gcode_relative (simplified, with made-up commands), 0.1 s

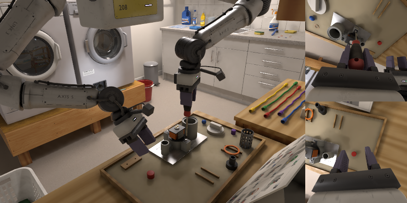R 347 -225 163, 55 25 -80, 42 -91 0, 46. L 342 -13 238, 0 0 -100, 31 -95 0, 32. Base. Camera 761 -579 570, -65 62 -43, 70 71 -4

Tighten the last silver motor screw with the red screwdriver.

T2 G91 G1 X-0.2 Y0.9 Z0.7 A0.5 B-0.1 C11.7 S0.0
